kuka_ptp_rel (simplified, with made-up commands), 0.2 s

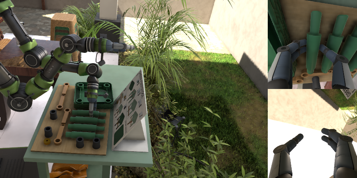R joints -3 19 127 -27 -52 -101, 700 -190 486, 93 31 -20, -36 84 -40, 49, tips 0 -34 146, 12 33 147, -12 33 147. L joints -23 24 70 45 -83 103, 559 -81 32, -1 -10 -99, -16 -98 11, 32, tips 0 26 146, 12 -23 147, -12 -23 147. Torso joints 646. Base. Camera 512 -1179 950, 20 81 -56, 98 -17 10

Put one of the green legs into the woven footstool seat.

R: GRIP(49.8)
L: GRIP(14.1)
L: SET_thumb({thumb_x 0.0, thumb_y -20.4, thumb_z -9.7})
L: SET_index({index_x 0.0, index_y 13.7, index_z -5.8})
L: SET_middle({middle_x 0.0, middle_y 13.7, middle_z -5.8})
